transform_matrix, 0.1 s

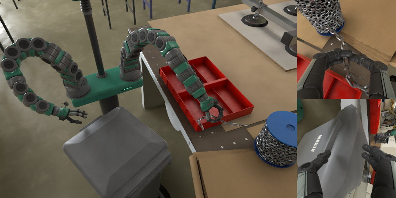R 401 -244 71, 29 79 -55, 31 46 83, 79, tips 0 -49 146, 12 47 147, -12 47 147. L 837 455 183, 67 35 -66, 32 -93 -18, 0, tips 0 12 130, 12 4 127, -12 -14 133. Camera 1377 -186 1144, -64 26 -72, 41 91 -3
right matrix: -0.906 0.308 0.292 0.401 0.410 0.463 0.785 -0.244 0.106 0.831 -0.546 0.071; gripper: 0.079; thumb: 0.000 -0.049 0.146; index: 0.012 0.047 0.147; middle: -0.012 0.047 0.147
left matrix: 0.675 0.318 0.665 0.837 0.090 -0.931 0.354 0.455 0.732 -0.179 -0.657 0.183; gripper: 0.000; thumb: 0.000 0.012 0.130; index: 0.012 0.004 0.127; middle: -0.012 -0.014 0.133

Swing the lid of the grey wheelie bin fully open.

right matrix: -0.895 0.319 0.313 0.395 0.427 0.404 0.809 -0.243 0.132 0.858 -0.497 0.047; gripper: 0.080; index: 0.012 0.048 0.147; middle: -0.012 0.048 0.147
left matrix: 0.676 0.306 0.670 0.830 0.086 -0.936 0.341 0.458 0.731 -0.173 -0.660 0.182; thumb: 0.000 -0.005 0.119; index: 0.012 0.009 0.123; middle: -0.012 0.009 0.117
